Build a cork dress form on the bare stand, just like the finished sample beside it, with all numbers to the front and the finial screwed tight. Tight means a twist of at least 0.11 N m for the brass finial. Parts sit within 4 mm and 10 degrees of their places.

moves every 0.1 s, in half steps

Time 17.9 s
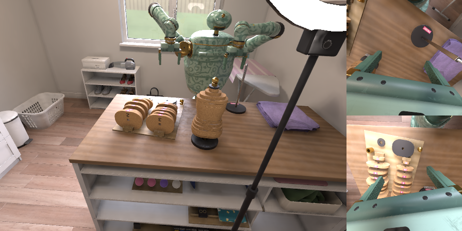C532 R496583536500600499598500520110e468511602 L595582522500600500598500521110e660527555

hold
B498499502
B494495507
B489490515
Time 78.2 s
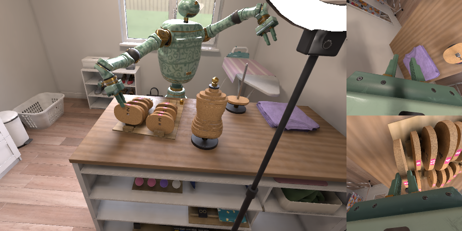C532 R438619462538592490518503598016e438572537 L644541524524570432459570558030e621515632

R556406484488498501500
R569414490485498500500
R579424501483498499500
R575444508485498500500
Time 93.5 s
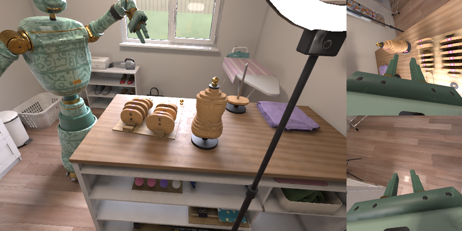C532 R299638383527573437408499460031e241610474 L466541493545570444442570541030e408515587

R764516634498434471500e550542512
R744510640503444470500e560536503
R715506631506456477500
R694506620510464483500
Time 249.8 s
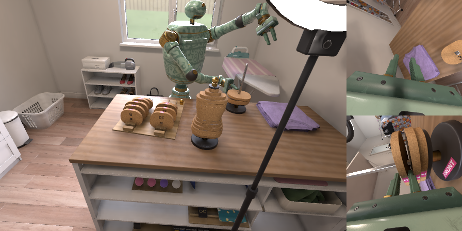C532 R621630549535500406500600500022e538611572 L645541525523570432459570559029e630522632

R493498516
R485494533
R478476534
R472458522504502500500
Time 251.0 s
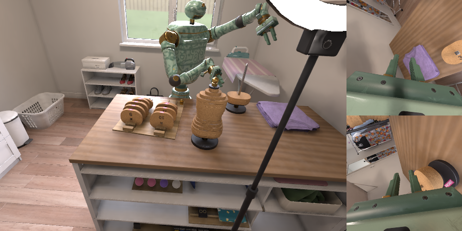C532 R586615537535543417495589545024e505616554 L645541525523570432459570559029e630522632

R406476450534502502500e425500486
R406476450534500502500e426498488
R405478452534500502500e428492489
R402482455532502502500e424484487
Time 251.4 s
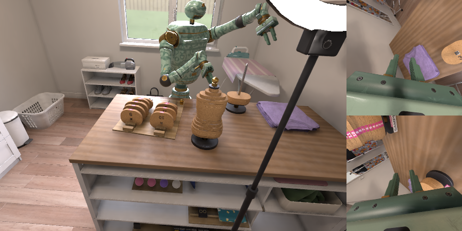C532 R566610526534563430494575566027e489615551 L645541525523570432459570559029e630522632

R398484458530502501500e416476486
R397486460530502501500e407464486
R397488461530502501500e400456492
R395490465529502500500e398456502
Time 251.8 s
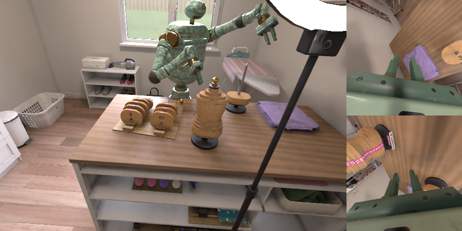C532 R545607517533577446495559581027e469608549 L645541525523570432459570559029e630522632

R396494468527504499500e403462515
R395494470525504498503e413470526
R394496471524504496500e426480537
R393500473524504496500e442492540
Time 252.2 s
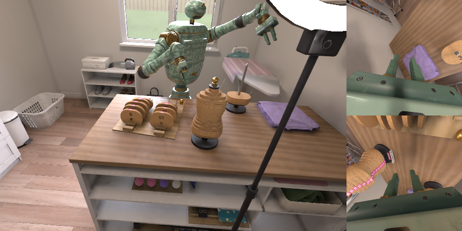C532 R523606510534585461498543590030e451603554 L645541525523570432459570559029e630522632

R393504475521504497500e453496540
R394506478519504498500e463500538
R393510480520506496500e468502536
R392512481518506495500e473502534
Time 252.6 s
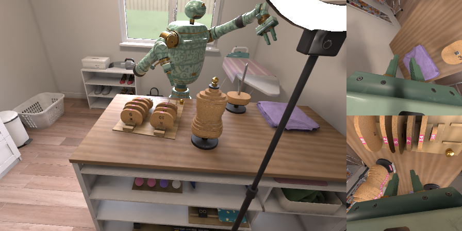C532 R500607505537589473502529596030e443603562 L645541525523570432459570559029e630522632

R391516483516506494500e477500531
R390518485513506495500e479500528
R389520489513508495500e482498525
R390522489513508495500e482494520
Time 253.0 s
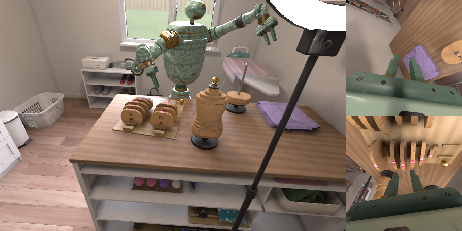C532 R477610502541589480507518598030e438603569 L645541525523570432459570559029e630522632

R392522490512508492500e474482519
R392524490512508492500
R392524490511508494500e474472508
R391526492511508494500e478468501
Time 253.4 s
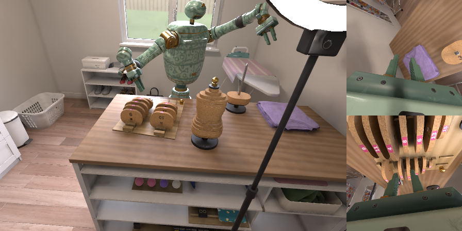C532 R454615499545588486513509599030e433599571 L645541525523570432459570559029e630522632

R396526492511508494500
R405532492511508494500
R434540490508506497500e496480485
R465544490505504498500
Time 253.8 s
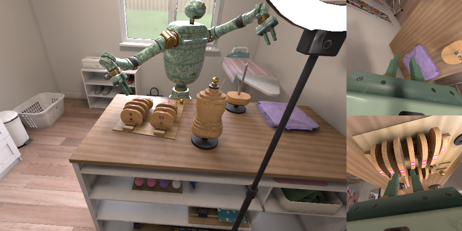C532 R435621497550586490517501598030e431593569 L645541525523570432459570559029e630522632

R486532498
hold
hold
hold
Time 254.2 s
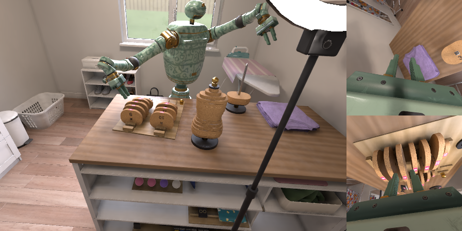C532 R434625497550586491518500598030e431593568 L645541525523570432459570559029e630522632

hold
R500500500
R500504500500500496500
R501510498499500488500
R506518496497500483500
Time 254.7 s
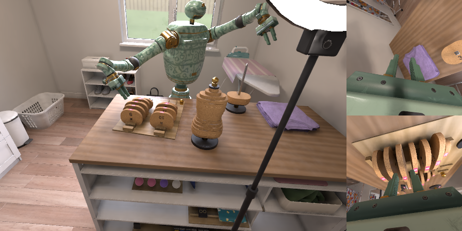C532 R434626497553584491518500598030e432594567 L645541525523570432459570559029e630522632

R511526494495500478500
R518532495496500480496
R525536494
R522528495499502497500
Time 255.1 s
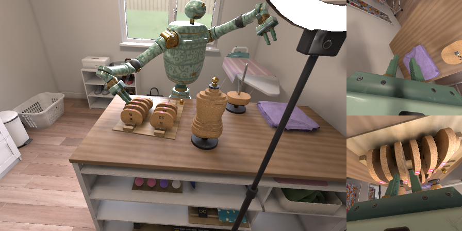C532 R438633495563577489518499598026e435597566 L645541525523570432459570559029e630522632

R512512499
R502502501
hold
hold
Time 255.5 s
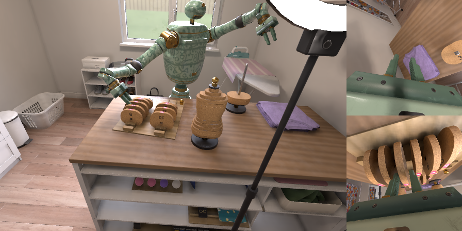C532 R439635495563577488519500598026e436599566 L645541525523570432459570559029e630522632

R500498500500500500481
hold
hold
hold
R499496502
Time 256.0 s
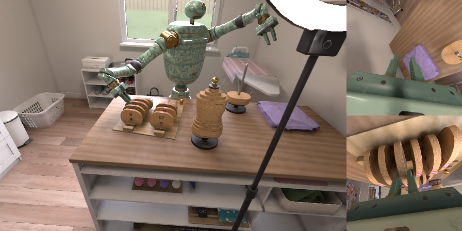C532 R439635495563577488519499598015e436599566 L645541525523570432459570559029e630522632

R499474502
R506450501497498501500
R524428500490498502500
R547416499484498501500
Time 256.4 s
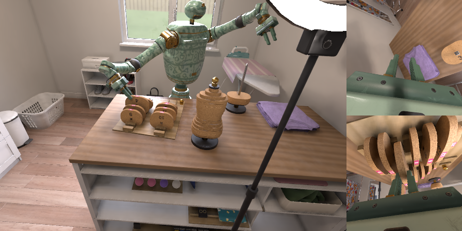C532 R442623495561577485518505598015e433597568 L645541525523570432459570559029e630522632

R565416501480498500500e499516522
R580420504478498501500e507522514
R590428506476496500500
R596438507476496500500
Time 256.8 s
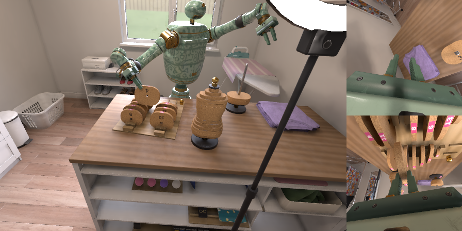C532 R459607495561575473516521596015e434601572 L645541525523570432459570559029e630522632

R603450510476496500500
R607458512476494500500e529534498
R608464514477494498500e536534492
R610468515477494498500e537532491
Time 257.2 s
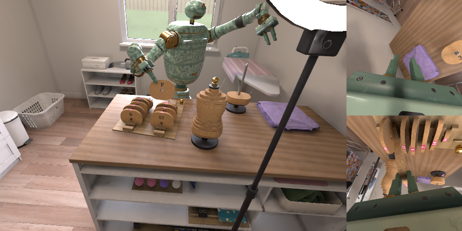C532 R479600497561571464514536592015e439607572 L645541525523570432459570559029e630522632

R612468516476494500500e539528487
R610468515476494500500e541524482
R610468515477494498500e544522476
R610468515477494498500e544518472
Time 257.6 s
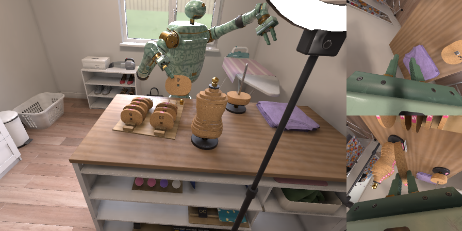C532 R505593501562563454510553584015e448612568 L645541525523570432459570559029e630522632

R610468515476494500500e545514468
R610466515476494500500e551508466
R610466515476496500500e554506463
R610468515476496500500e560504459
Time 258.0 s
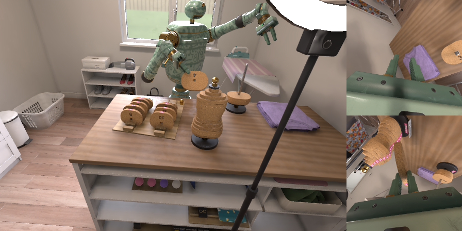C532 R528586504563555445506567574015e458614561 L645541525523570432459570559029e630522632

R612468516476494500500e567504458
R610466515476494500500e576502460
R609466517476494500500e586502465
R609466517476494500500e592502472
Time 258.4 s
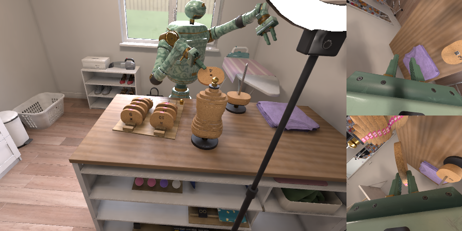C532 R552580507565546439503578562015e474614552 L645541525523570432459570559029e630522632

R611466518476494500500e596500478
R611466518474494499500e597498485
R610468524474496499500e594498492
R608470529474498499500e590494500
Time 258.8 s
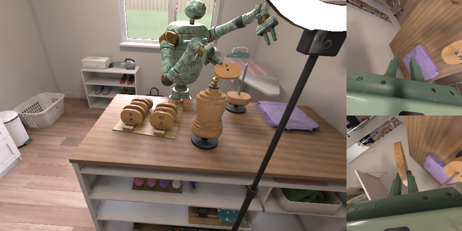C532 R575574511567535434501588547015e494613549 L645541525523570432459570559029e630522632

R603472539473500501500
R598474549473500501500
R593478560471502500500
R589484569471506502500
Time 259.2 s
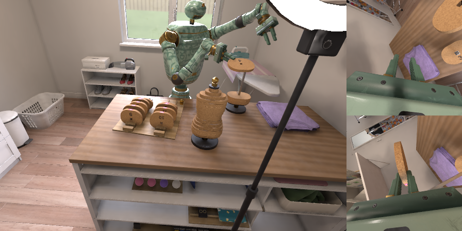C532 R596569522565521427500596529015e511612551 L645541525523570432459570559029e630522632

R580488576472508503500
R572490583472508503500
R563494588473510501500
R555500587474510499500
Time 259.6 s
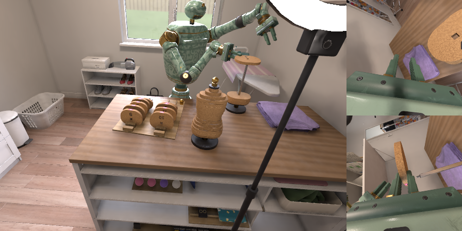C532 R610567540559507420500600509015e527611560 L645541525523570432459570559029e630522632

R541512569480508500500e534498527
R526524545487506500500
R512518521493502501500
hold
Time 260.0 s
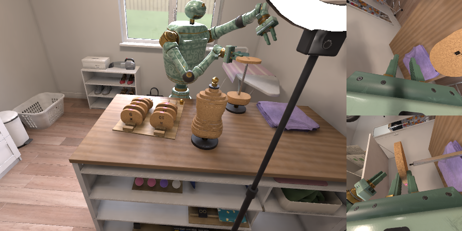C532 R615571549556500417500600500015e532611564 L645541525523570432459570559029e630522632

hold
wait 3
R498500499
hold
R500500500
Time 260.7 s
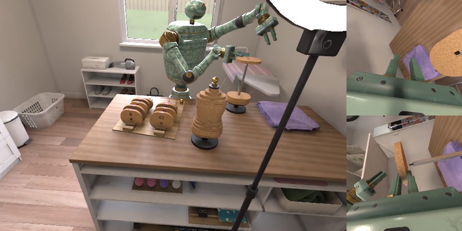C532 R615571548557500418500600500015e532611564 L645541525523570432459570559029e630522632

hold
hold
R498508499
R496520498
R496522498
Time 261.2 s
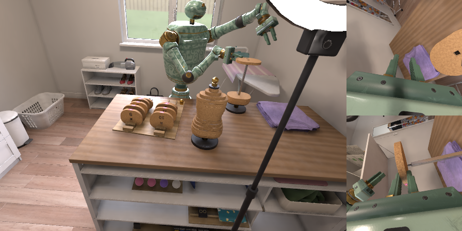C532 R615574548557500418500600500015e530612564 L645541525523570432459570559029e630522632

R498518499
R500516500
R499514502
R499510502
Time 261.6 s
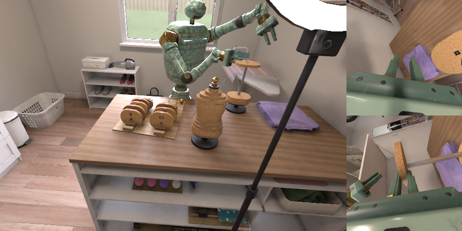C532 R615577548556500417500600500015e528613564 L645541525523570432459570559029e630522632

hold
R500500500
hold
R500502500
R500524500
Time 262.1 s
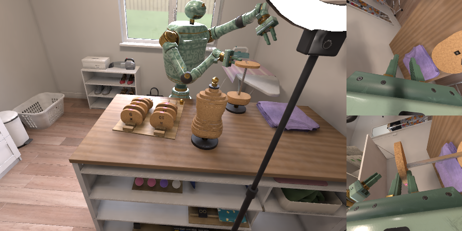C532 R615578548556500417500600500015e528614564 L645541525523570432459570559029e630522632

R500550500
R500570500
R502584501e469516501
R502592501e471516502
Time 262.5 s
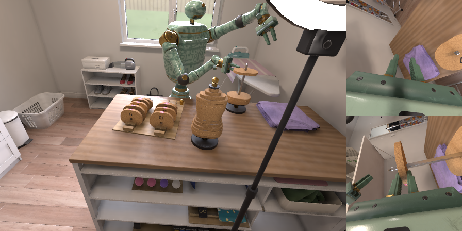C532 R615592548556499417500600500015e522617564 L645541525523570432459570559029e630522632

R500596500e473516505
R500594500e477516507
R502594501e482514510
R503588499e488512512
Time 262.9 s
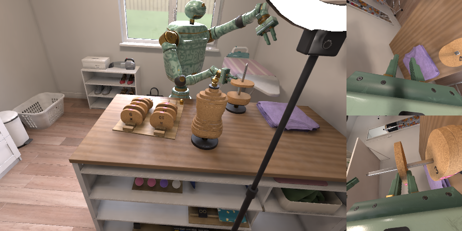C532 R615612548556499417500600499015e517621566 L645541525523570432459570559029e630522632

R503576499502500501500e492510512
R503558499
R501542498502500501510
R501522498502498501506
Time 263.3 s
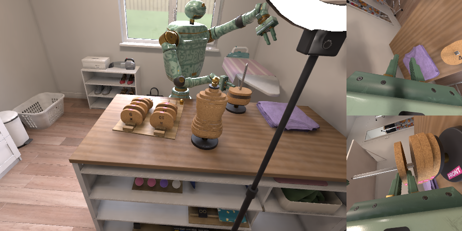C532 R615626548556500417500600500023e516623569 L645541525523570432459570559029e630522632

hold
hold
R499498502
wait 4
R499498502
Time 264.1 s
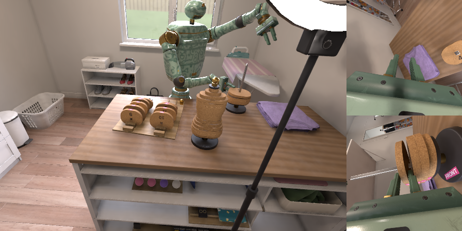C532 R615627548557500418500600500021e516623568 L645541525523570432459570559029e630522632

hold
hold
R487498514500496500500
R474494528500494500500
R468478532500494500500
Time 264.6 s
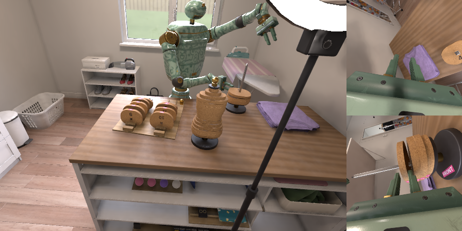C532 R612626551559501419499600501022e513624568 L645541525523570432459570559029e630522632

R465460524503496499500
R454448503512500499500e468502488
R439458483523506502503e460504491
R433472469531510503500e455508497
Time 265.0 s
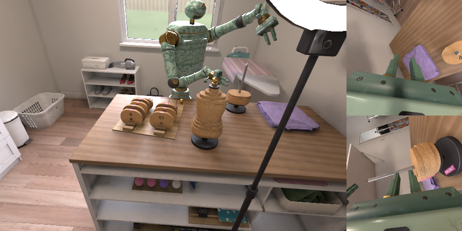C532 R601617551558511419499599513024e505625566 L645541525523570432459570559029e630522632

R432486462534510502500
R431494459534510502500
R429496459536512503500
R424496459536512503500
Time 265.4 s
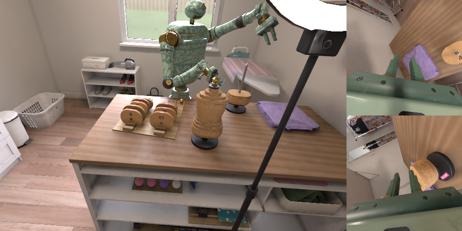C532 R586616542551534421498592539024e495627568 L645541525523570432459570559029e630522632

R422496460536510503500e459504508
R422498460536510503503e464502508
R421498457536510503500e468504512
R416500457536510503500e472506513
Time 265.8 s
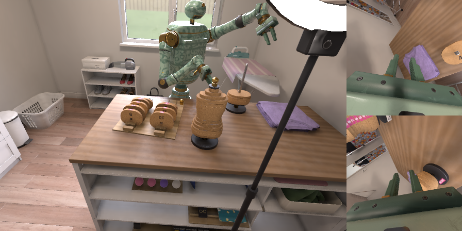C532 R569615533546555430500579562027e487627569 L645541525523570432459570559029e630522632

R414500458537510501500e476504513
R409500458537510501500e480502511
R405500457537510501500
R404502456537510501500
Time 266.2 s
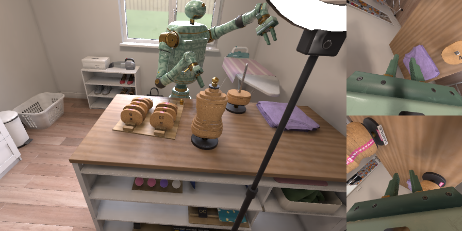C532 R550615524541572445504559580027e481628571 L645541525523570432459570559029e630522632

R401506457535510501503
R399506456535510501500
R398506458533508500500e431466473
R397506460531508499500e427466482
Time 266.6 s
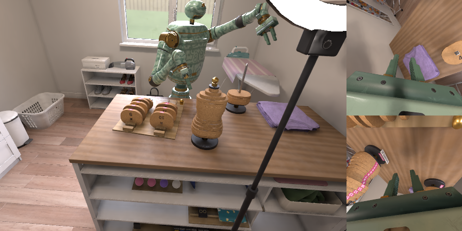C532 R529617515539584462509538592030e470623567 L645541525523570432459570559029e630522632

R397506460530506496500e428466489
R401506461527506495500e437466493
R400508463526506496500e444468497
R399510465524506496500e453472498
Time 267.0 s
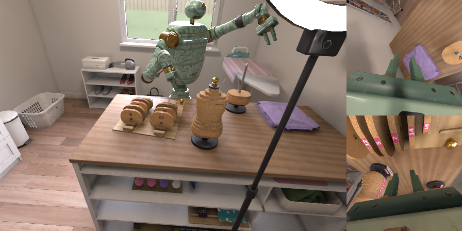C532 R508618506541589478514518597030e457616565 L645541525523570432459570559029e630522632

R400510463522506495500e461474500
R404514465520504494500e469476497
R412520466519504493500e469474497
R440532473513504495500e478484499
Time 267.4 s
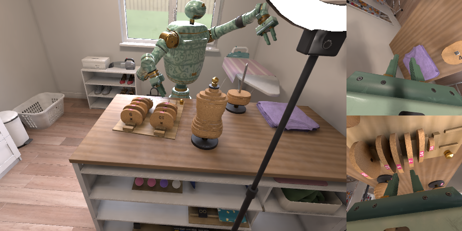C532 R488622499545588490518502598030e449611565 L645541525523570432459570559029e630522632

R472538480507502499500
R491528491
R499510497500502500500
R500500500500502500500
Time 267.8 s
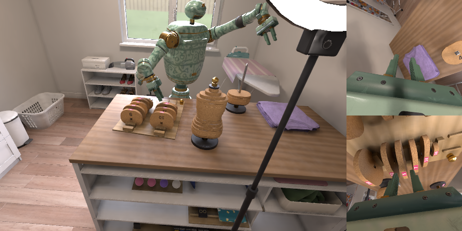C532 R486627497546588491519500598030e449611565 L645541525523570432459570559029e630522632

hold
R502504501500500500497
R510520498
R520538494
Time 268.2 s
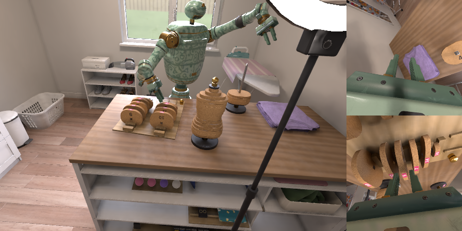C532 R487630496546588492519500598027e450612565 L645541525523570432459570559029e630522632

R526546492
R526544492
R517526497
hold
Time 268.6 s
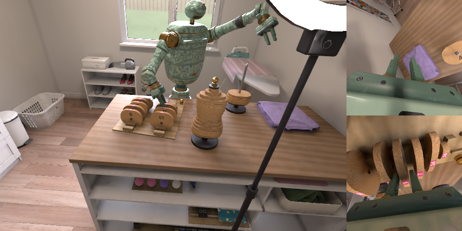C532 R492638495546588492518500598027e457617565 L645541525523570432459570559029e630522632

hold
hold
R500500500499500502480
hold
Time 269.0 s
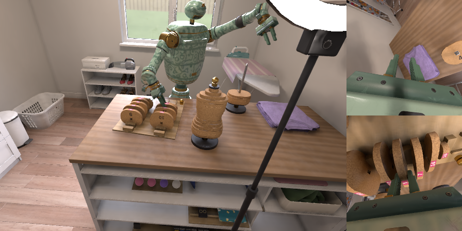C532 R492638495545589491518500598016e458617566 L645541525523570432459570559029e630522632

R500498500500500500500
hold
R499486502e500496496
R499462502e485484489
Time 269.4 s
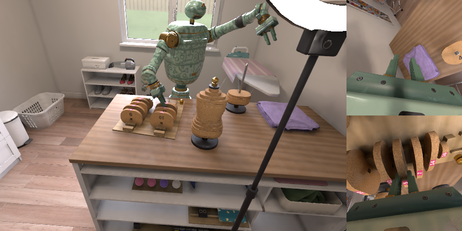C532 R492636495546589492518500598015e458617565 L645541525523570432459570559029e630522632

R505436502496500500500e470470484
R515416505491500500500e464462482
R528404506487498500500e471460478
R541400508481498502500e477460474
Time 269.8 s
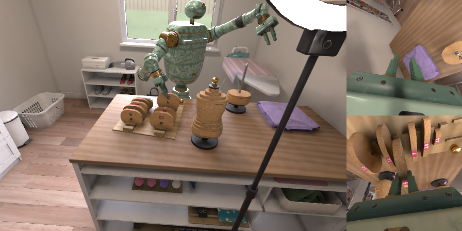C532 R496617496544588484518508598015e451610561 L645541525523570432459570559029e630522632

R552406511479498503500e487466472
R564412514475498502500e496470470
R573422518473498501500e508476468
R583432520471498502500e520480465
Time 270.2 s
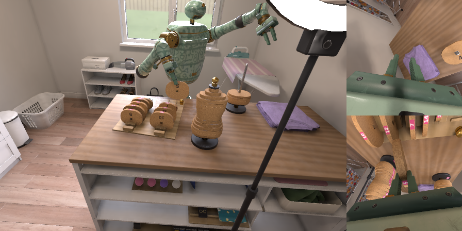C532 R510600499542585468517527595015e450603555 L645541525523570432459570559029e630522632

R591440522468498503500e528482462
R595448524468498503500e536482459
R597454524468498503500e547482455
R599456523468496503500e559482452
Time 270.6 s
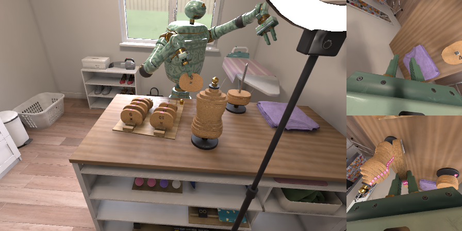C532 R531589503539577450514549586015e457598546 L645541525523570432459570559029e630522632

R599456523468496503500e574484453
R598456525468498503500e590486458
R600454526468498503500e603490463
R600452526468496503500e613492470
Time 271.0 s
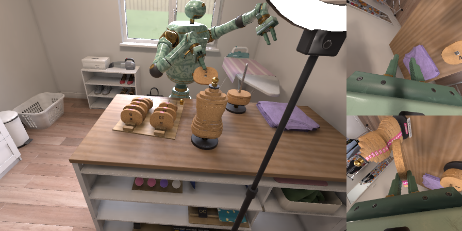C532 R552580509538564434511568572015e475594536 L645541525523570432459570559029e630522632

R600452526466496502500e617494481
R600452526466498502500e606480485
R599454530468498503500e600470489
R599458534467498505500e599474499
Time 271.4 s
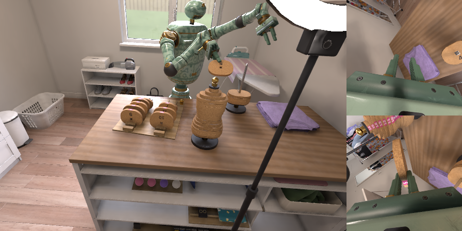C532 R573571515538548421508584554015e499590533 L645541525523570432459570559029e630522632

R598464540467498505500e600484513
R598470545467496505500e596488522
R597478553467496505500e588486523
R592486558468498503500e581478524
